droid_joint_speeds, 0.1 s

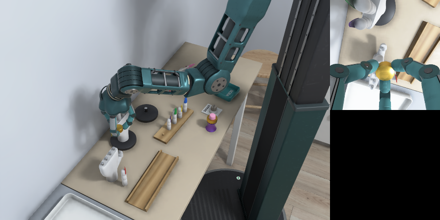R joints -18 13 99 -34 -89 -127, 484 68 186, 1 0 -100, -75 66 0, 24, tips 0 -20 152, 18 10 152, -18 10 152. Torso joints 820. Base. Camera 395 846 997, -6 -72 -69, -100 8 0

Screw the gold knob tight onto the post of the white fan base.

[0.07, -0.31, 0.58, -0.37, -0.77, 0.61, 0.93, 0.000, 0.000, 0.000, 0.000, 0.000, 0.000, 0.000, 0.000, 0.000, 0.000, 0.000, 0.000, 0.00]
